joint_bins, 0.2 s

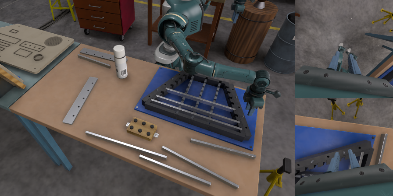R joints 93 52 -91 61 -91 86 -15, 578 -440 114, 11 -2 -99, 40 -91 6, 28. L joints 123 65 -102 129 112 -96 86, 325 246 209, 0 0 -100, 38 -92 0, 28. Torso joints 468. Base. Camera 420 -1234 936, -31 58 -75, 89 46 0

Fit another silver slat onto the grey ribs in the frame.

128 143 127 125 124 130 121 64 128 128 128 128 128 128 128 65 128 128 128 128
